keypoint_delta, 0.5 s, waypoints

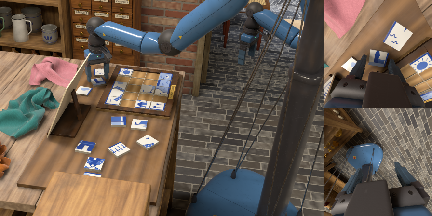R 430 922 1807, 0 100 0, 57 0 82, 94. L -219 937 1604, 0 100 0, 90 0 44, 65. Base. Camera 983, 3 56 83, 100 -5 0

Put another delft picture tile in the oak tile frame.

R500500500501500499500500500 L501513500480500490517499510 B500500500
